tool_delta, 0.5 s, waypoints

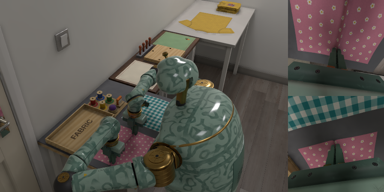R -36 991 1008, 0 100 0, 88 0 -47, 2. L -132 991 826, 0 100 -1, 89 0 -46, 2. Base. Camera 1004, 1 60 80, 100 -1 0

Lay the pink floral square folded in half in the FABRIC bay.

R501500452499500500502 L499498451500500500499 B500500500
